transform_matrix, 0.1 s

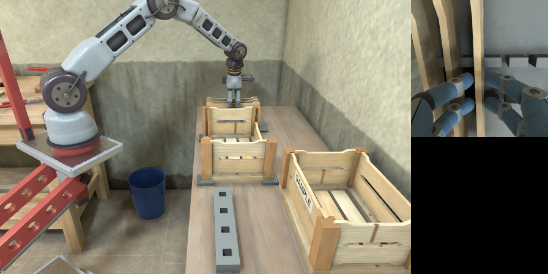R 934 -261 49, 9 6 -99, -82 -56 -11, 13, tips 18 -14 147, 18 14 146, -18 14 147, -18 -15 147. Base. Camera -168 -869 522, 73 51 -46, 57 -82 -1
matrix: 0.563 -0.822 0.088 0.934 -0.827 -0.559 0.060 -0.261 0.000 -0.107 -0.994 0.049; gripper: 0.013; thumb: 0.018 -0.014 0.147; index: 0.018 0.014 0.146; middle: -0.018 0.014 0.147; ring: -0.018 -0.015 0.147
base: 0.000 0.000 0.000

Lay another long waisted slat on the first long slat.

matrix: 0.563 -0.822 0.088 0.934 -0.827 -0.560 0.060 -0.261 0.000 -0.107 -0.994 0.049; gripper: 0.007; thumb: 0.018 -0.010 0.147; index: 0.018 0.011 0.146; middle: -0.018 0.009 0.147; ring: -0.018 -0.010 0.147
